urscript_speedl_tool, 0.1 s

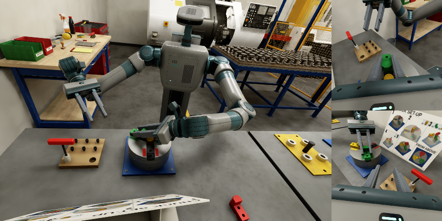R -228 410 515, 59 54 -60, -71 0 -70, 46. L -61 456 501, -79 50 35, 40 0 92, 30. Base. Camera 567, 7 56 83, 99 -12 0

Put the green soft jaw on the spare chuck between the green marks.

speedl(in_tool([0.000, 0.000, 0.000, 0.00, 0.00, 0.00]), a=5) # right
rq_move(163) # right
speedl(in_tool([0.000, -0.004, -0.003, 0.00, 0.00, 0.00]), a=5) # left
rq_move(168) # left
set_base([0.000, 0.000, 0.00])
